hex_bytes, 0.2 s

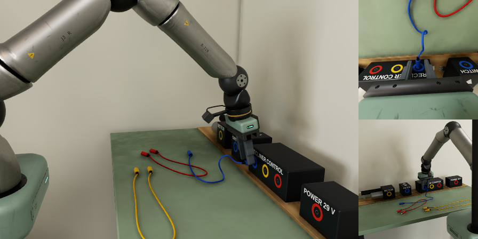R 190 315 867, 22 97 6, -25 0 97, 32. Camera 1160, 0 23 97, 100 0 0

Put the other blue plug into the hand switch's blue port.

8318626CE7AE8016AAB69
